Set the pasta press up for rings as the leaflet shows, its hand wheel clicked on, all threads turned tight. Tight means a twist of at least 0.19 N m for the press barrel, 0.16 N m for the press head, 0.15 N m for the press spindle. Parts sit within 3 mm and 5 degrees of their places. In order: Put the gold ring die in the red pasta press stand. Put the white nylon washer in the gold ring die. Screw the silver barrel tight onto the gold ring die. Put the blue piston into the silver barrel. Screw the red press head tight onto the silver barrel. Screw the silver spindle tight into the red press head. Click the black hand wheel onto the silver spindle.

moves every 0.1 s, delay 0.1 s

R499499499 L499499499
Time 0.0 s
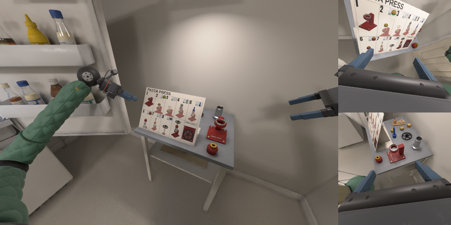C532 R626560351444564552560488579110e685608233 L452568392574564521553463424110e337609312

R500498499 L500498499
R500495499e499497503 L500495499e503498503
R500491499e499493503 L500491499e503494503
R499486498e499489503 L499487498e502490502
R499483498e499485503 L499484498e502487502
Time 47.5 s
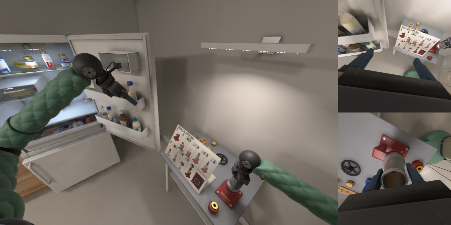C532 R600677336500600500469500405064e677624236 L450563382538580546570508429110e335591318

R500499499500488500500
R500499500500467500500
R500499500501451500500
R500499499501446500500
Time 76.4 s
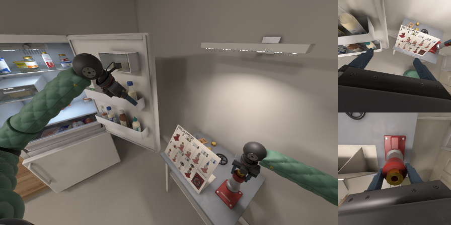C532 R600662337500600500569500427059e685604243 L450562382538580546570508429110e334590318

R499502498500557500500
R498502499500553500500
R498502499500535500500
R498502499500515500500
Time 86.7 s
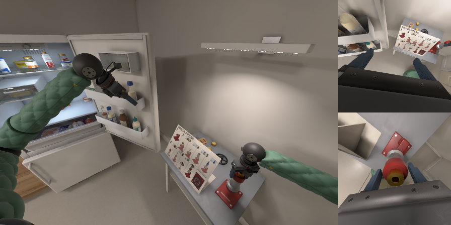C532 R600664336500600500600500503071e686601245 L450563382538580546570508429110e335591318

R500499498500445500500
R500499498500443500500e501492508
R500499499500444500500
R500498500500443500500
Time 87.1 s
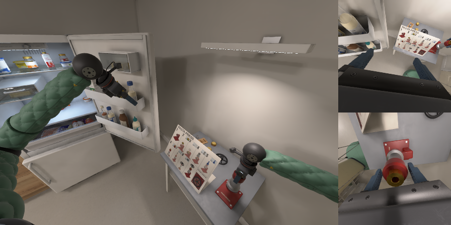C532 R600664336500600500568500573071e687597246 L450563382538580546570508429110e335591318

R500499499500443500500
R500499498500444500500
R500499498500443500500
R500498499500443500500e500493508
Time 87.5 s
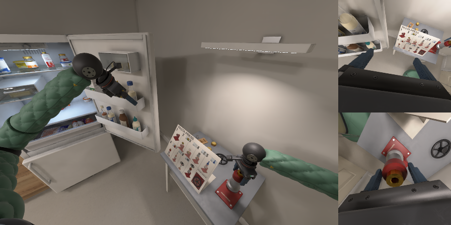C532 R600664336500600500493500600071e688594247 L450562382538580546570508429110e335591318

R500498499500443500500
R500499499500444500500
R500499499500444500500
R500499499500444500500
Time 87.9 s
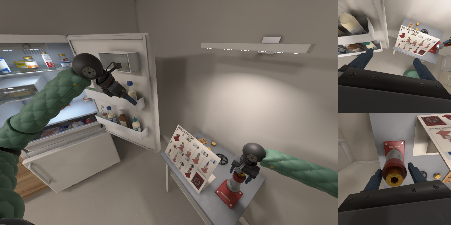C532 R599664336500600500422500563071e688591248 L450563382538580546570508429110e335591318

R501498499500443500500
R501499499500443500500e500493507
R500499499500457500500
R500499499500478500500
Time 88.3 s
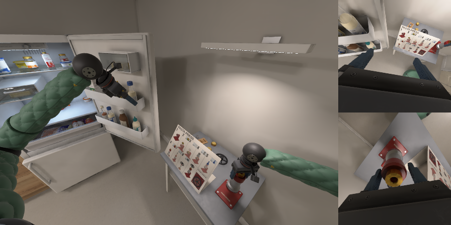C532 R600664336500600500401500486071e689589249 L450563382538580546570508429110e334591318

hold
R500498499
hold
R500499499500500500460
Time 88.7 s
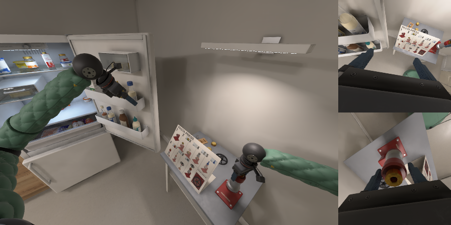C532 R600664336500600500406500467071e689588249 L450563382538580546570508429110e334591318

R500499499500500500460
R500499499500500500460
R499499498500500500490
R499499498500512500490
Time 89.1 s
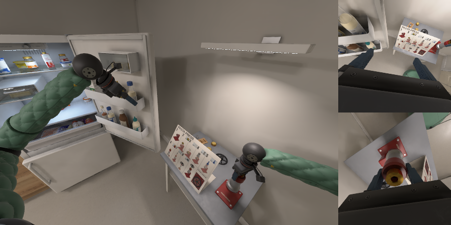C532 R600664336500600500406500467060e689588250 L450563382538581546570508429110e334591318

R499499498500534500490
R499499498500551500500
R499499498500557500500
R498499498500558500500e498507503
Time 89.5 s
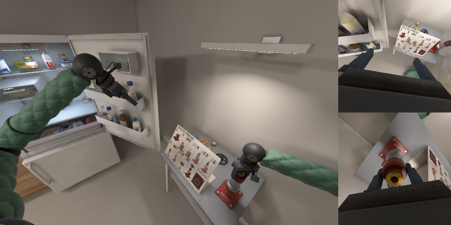C532 R600664336500600500400500507060e688589249 L450563382538581546570508429110e334591317

R498499498500557500500
R498499498500557500500
R498499498500556500500
R498499498500558500500
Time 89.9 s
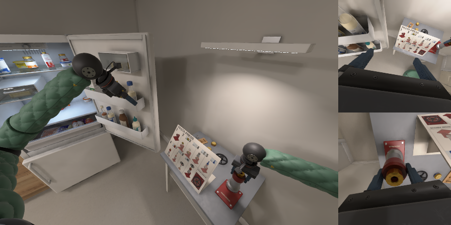C532 R600664336500600500436500577060e688592248 L450562382538581546570508429110e334590318

R498499498500558500500
R498499499500557500500
R498499499500557500500e497508503
R498499499500557500500
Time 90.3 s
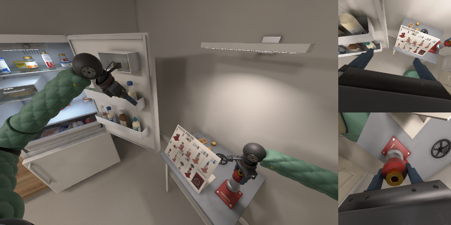C532 R600664336500600500513500599060e687595246 L450562382538580546570508429110e334591318

R498499499500558500500
R498499499500557500500
R498499499500556500500
R498499499500557500500
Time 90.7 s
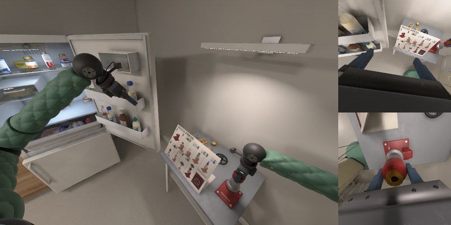C532 R600664336500600500581500558060e687598245 L450563382538581546570508429110e334591318

R498499499500557500500
R498499499500557500500e496511502
R498499499500556500500
R499499499500557500500
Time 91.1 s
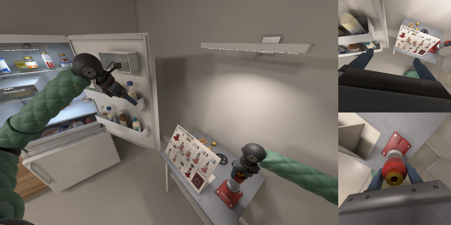C532 R600664336500600500598500481060e686602244 L450563382538581546570508429110e334591318

R499499499500557500500
R499499499500558500500
R499499499500557500500e495512502
R499499499500557500500
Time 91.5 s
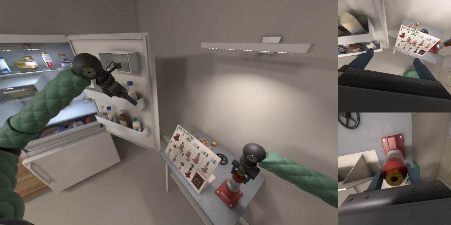C532 R600664336500600500544500410060e684607242 L450563382538580546570508429110e335591318

R499499499500556500500
R499499499500544500500
R499499499500522500500
hold
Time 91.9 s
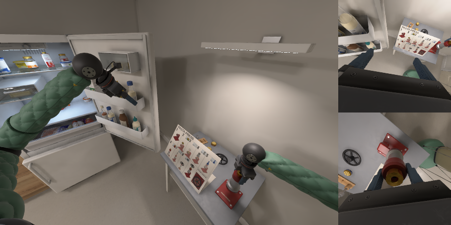C532 R600664336500600500481500402060e683610241 L450562382538581546570508429110e334591318

hold
R499499499500500500511
hold
hold
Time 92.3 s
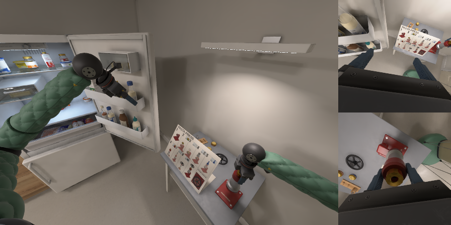C532 R600664336500600500475500403060e683611241 L450562382538580546570508429110e334591318

hold
R500498499500496500500
R500498499500478500500
R500499498500459500500
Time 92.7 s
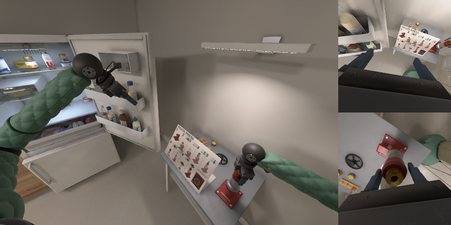C532 R600664337500600500480500402071e683611242 L450562382538580546570508429110e335591318

R500499498500449500500
R501499499500446500500
R501499499500447500500e503489507
R501499499500447500500
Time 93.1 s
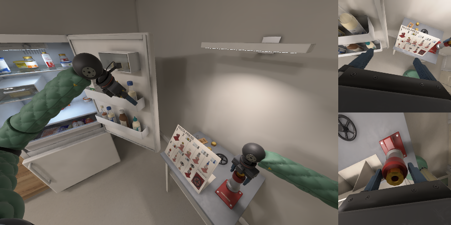C532 R600664336500600500550500413071e684607243 L450562382538580546570508429110e335591318

R500498499500446500500
R499499499500446501500
R500499499500447501500
R500499499500447500500
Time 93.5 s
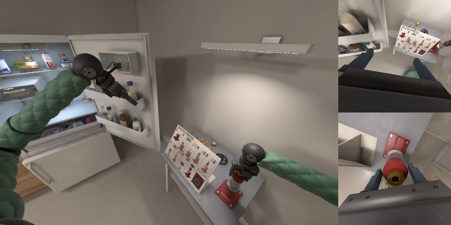C532 R599665336500600500596500472071e685603244 L450563382538580546570508429110e335591318

R500498499501446500500
R500498498501446500500e502490507
R501498498500447500500
R500499499500447500500
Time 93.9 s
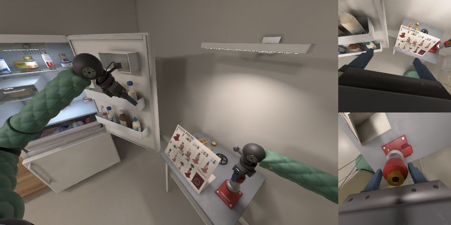C532 R600664336500600500587500548071e686599245 L450563382538580546570508429110e335591318

R500499499500447500500
R500499499500446500500
R500499499500448500500
R500499499500446500500
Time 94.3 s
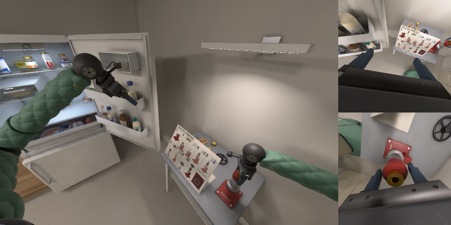C532 R600665336500600500529500596071e687596246 L450563382538580546570508429110e335591318

R500499499500447500500
R500499499500447500500e500493508
R500498499500446500500
R500498499500447500500
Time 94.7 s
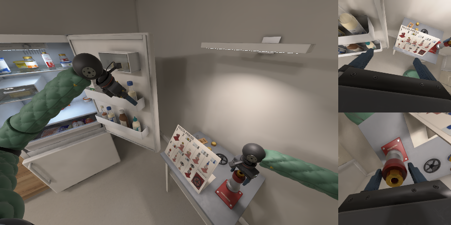C532 R600665336500600500454500589071e688593248 L450563382538580546570508429110e335591318

R500499499500448500500
R500499498500446500500
R500498499500447500500
R500499499500449500500
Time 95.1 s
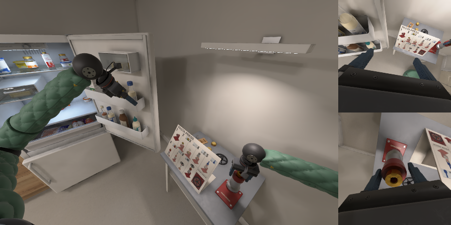C532 R599665336500600500405500531071e688591248 L450563382538580546570508429110e334591318

R501499499500469500500
R501499499500488500500
hold
hold
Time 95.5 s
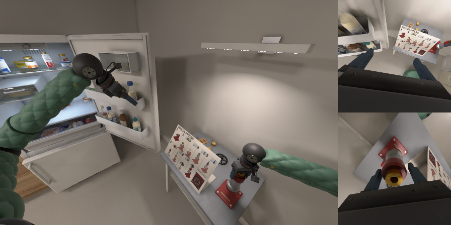C532 R600665336500600500400500494071e689589249 L450563382538580546570508429110e334591318

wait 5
R500499499500500500460
R500499499500500500460
R500499499500500500460
R499499498500500500490
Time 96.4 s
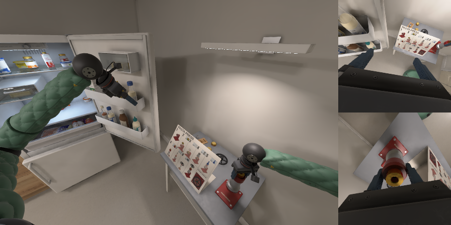C532 R600665336500600500400500494059e688589249 L450563382538581546570508429110e334591318

R499499498500511500490
R499499498500532500490e498503504
R499499498500547500500
R499499498500553500500
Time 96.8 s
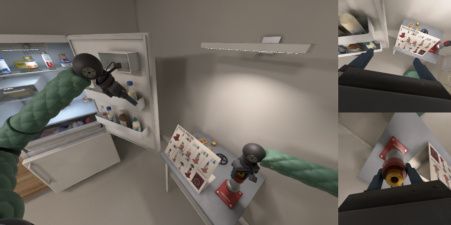C532 R600665336500600500401500514059e688590249 L450563382538581546570508429110e334591318

R498499498500553500500
R498499498500555500500
R498499498500554500500
R498499498500555500500
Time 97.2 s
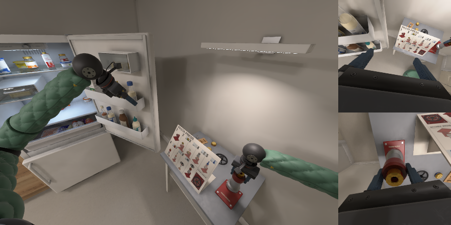C532 R600665336500600500438500578059e688592247 L450563382538581546570508429110e334591317

R498499499500554500500e497509503
R498499499500554500500
R498499499500554500500
R498499499500553500500
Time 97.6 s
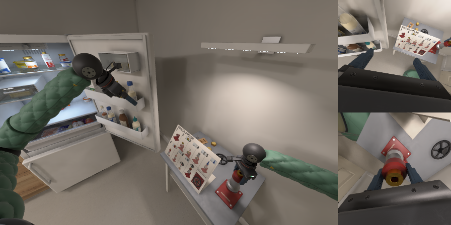C532 R600665336500600500511500599059e687595247 L450562382538580546570508429110e334591318

R498499499500555500500e497509502
R498499499500554500500
R498499499500555500500
R498499499500554500500
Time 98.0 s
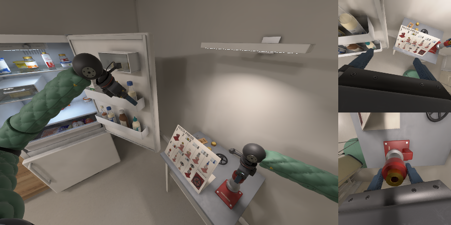C532 R600665336500600500576500565059e687598245 L450563382538581546570508429110e334591318

R498499499500554500500
R498499499500554500500
R499499499500555500500e496510502
R499499499500554500500
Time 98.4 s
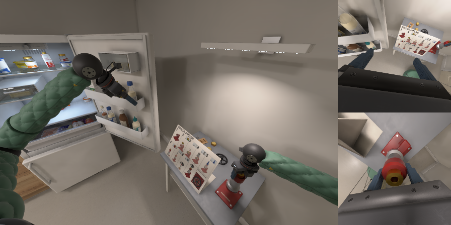C532 R600665336500600500600500493059e685602244 L450563382538581546570508429110e334591318

R499499499500551500500
R499499499500547500500
R499499499500544500500
R499499499500542500500
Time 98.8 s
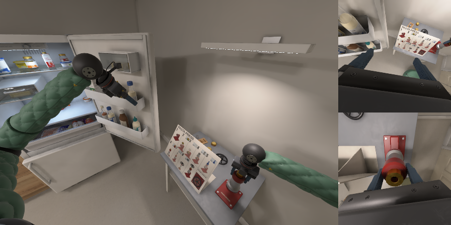C532 R600665336500600500570500428059e685605243 L450563382538581546570508429110e334591318

R499499499500543500500e496510502
R499499499500542500500
R499499499500537500500
R500500499500520500500
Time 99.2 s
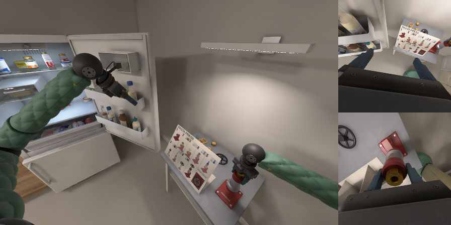C532 R600665336500600500519500402060e684608242 L450562382538580546570508429110e335591318

hold
hold
R501499499500505500512
hold
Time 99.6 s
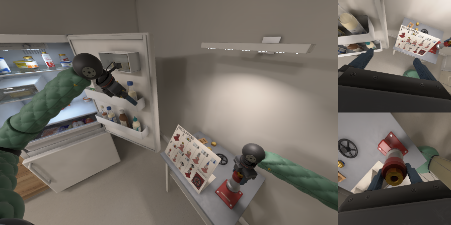C532 R600665336500600500506500400059e683609242 L450563382538580546570508429110e335591318

hold
hold
R500497499
R500485499
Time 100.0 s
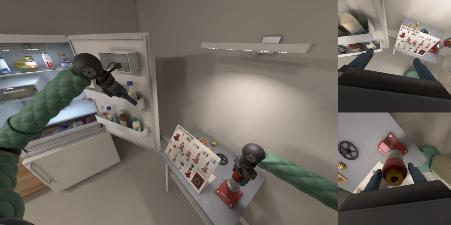C532 R600665336500600500502500400071e683609242 L450563382538580546570508429110e335591318

R500470499
R499455501500497500500
R497450505500492500500
R494458523500487500500
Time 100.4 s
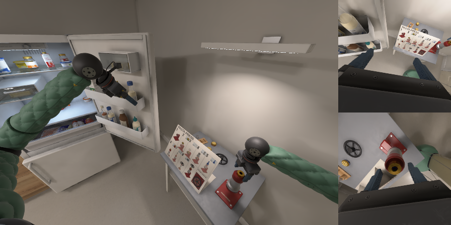C532 R599652337500600500505500400071e684607243 L450562382538580546570508429110e335591318

R489476539500483500500e485506546
R486493551500480500500
R485505553500480500500
R486514551500480500500
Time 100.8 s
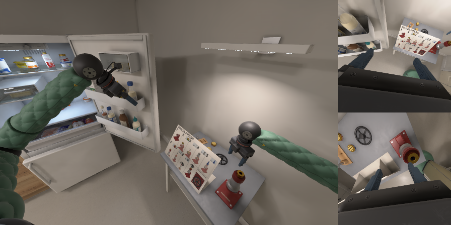C532 R595644354500600500529500404071e680607259 L451563382538581546570508429110e335591318

R486517549501480500500
R486519550501480500500
R487519550501480500500
R487520550501481500500
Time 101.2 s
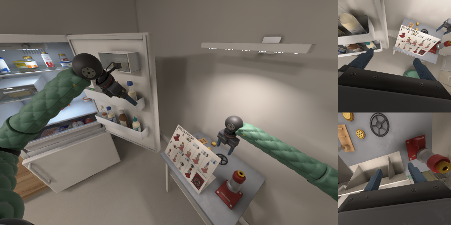C532 R588653378500600499559499419071e667614280 L450563381538580546570508429110e334590317

R487519550501481500500
R487520550501480500500
R488520551501480500500
R487520550501480500500
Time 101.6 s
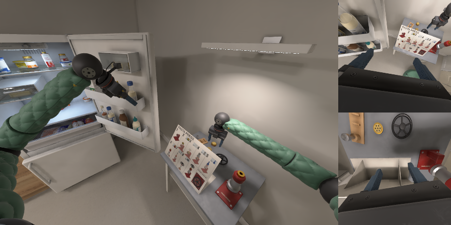C532 R583660397500600499577499436071e658615292 L450563382538581546570508429110e335590317

R487519549501481500500
R487519549502481500500
R488520550502480500500
R488520550501480500500
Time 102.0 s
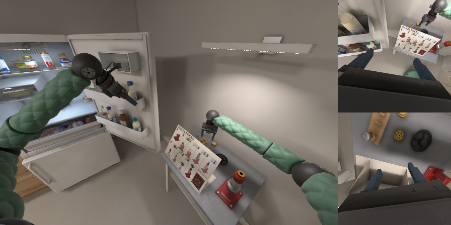C532 R578668418500600499592500460071e645614307 L451563381538581546570508429110e335590317

R488521550501480500500
R488522547501481500500
R490522542501483500500
R492519533502486500500
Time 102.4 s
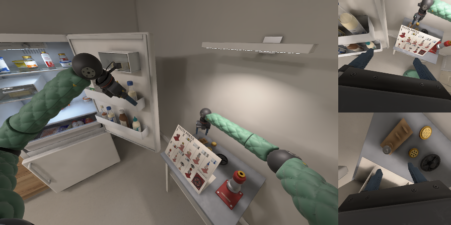C532 R572679441499600499600500490071e623611325 L451563381538581546570508429110e335590316

R496514520502490499500
R499510509501494499500
R501505503
hold
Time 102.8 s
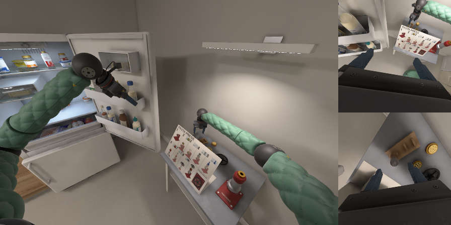C532 R571683447500600499600500500071e617611328 L451563381538580546570508429110e336590316

hold
hold
R501510499501500501481
R500521500
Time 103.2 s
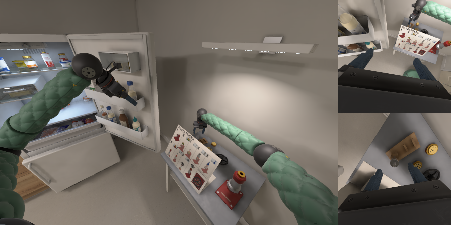C532 R570684447500600500600500500071e616611329 L451563381538580546570508429110e335590317

R500528499
R500526499
R501521498
R501513498
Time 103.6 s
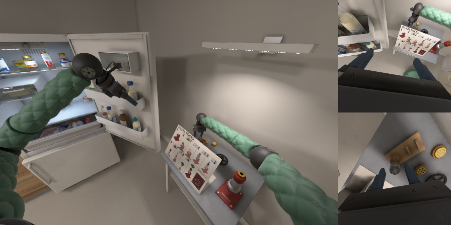C532 R570696447500600500600500500052e612615328 L451563381538580546570508429110e335590316

R501507498
R501506498
hold
R500500499
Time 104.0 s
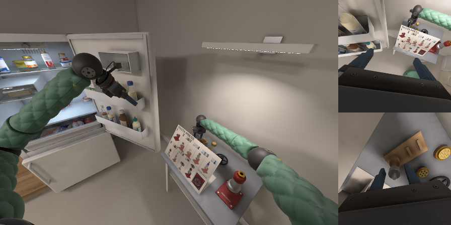C532 R571700447500600500600500500052e611616328 L451563381538580546570508429110e335590317

hold
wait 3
R501498498
hold
hold
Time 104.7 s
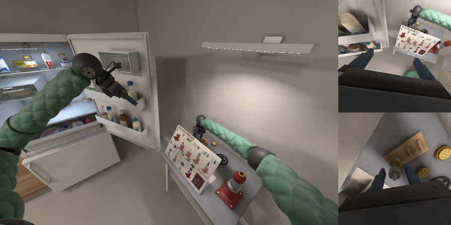C532 R571700447500600500600500500052e610616329 L451563381538580546570508429110e335590317

R500498498
hold
hold
R501498498500500500460
R501498498500500500460
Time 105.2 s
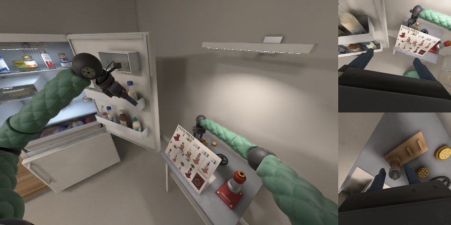C532 R570700447500600500600500500052e610616328 L451563381538580546570508429110e335590317

R501498499500500500460
R501498499500500500460
hold
hold
R501491498
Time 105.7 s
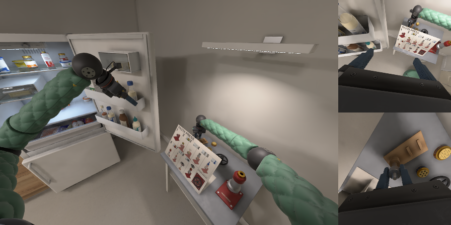C532 R570700447500600500600500500029e610616329 L451563381538580546570508429110e335590317

R501478498
R501464497500498500500
R502455494500495500500
R504455486500491500500
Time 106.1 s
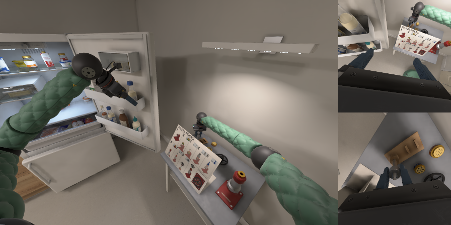C532 R571690446500600500600500502029e614614328 L451563381538580546570508429110e335590316

R507463476500486500500
R509471468500482500500
R511474465499480501500
R511475464499481501500e526498484
